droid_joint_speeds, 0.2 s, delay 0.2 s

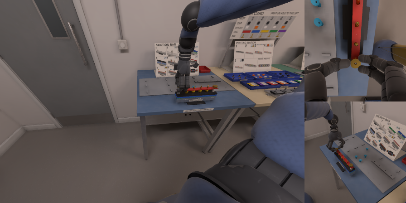R joints -10 130 16 127 -67 34 -14, 532 -450 88, -5 1 -100, -92 39 5, 19, tips 0 -24 158, 15 17 160, -15 18 160. Torso joints 459. Base. Camera 129 -47 428, 69 -36 -63, -47 -88 0

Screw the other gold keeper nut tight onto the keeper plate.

[0.21, -0.01, -0.13, -0.04, -0.11, 0.07, -0.45, 0.79, 0.000, 0.016, -0.008, 0.000, -0.002, 0.000, 0.000, 0.000, 0.000, 0.000, 0.000, 0.000, 0.00]
